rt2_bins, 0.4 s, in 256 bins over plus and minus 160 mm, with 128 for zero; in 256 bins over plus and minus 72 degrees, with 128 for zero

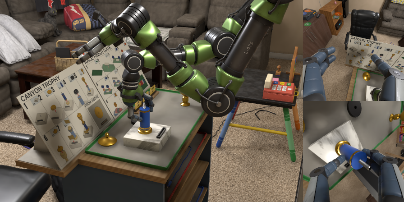R 540 95 927, -21 -47 -86, -33 -79 51, 38, tips 0 -28 145, 12 28 146, -12 27 146. L 648 320 1229, 81 14 -57, 17 -98 0, 87, tips 0 53 146, 12 -51 147, -12 -52 147. Base. Camera -16 1388 1614, 34 -84 -41, -93 -37 -1

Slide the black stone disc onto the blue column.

0 128 128 128 128 128 136 165 128 112 131 128 143 131 128 141 131 128 128 128 128 128 128 78 128 128 128 128 128 128 128 128 128 128 128 128
